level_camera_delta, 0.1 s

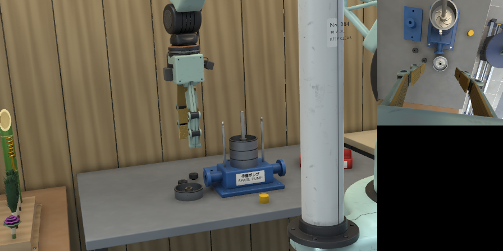R -20 352 1469, 0 100 1, 25 1 -97, 105. Camera 536, -1 21 98, 100 6 0

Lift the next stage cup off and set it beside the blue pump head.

R521443508499500499500
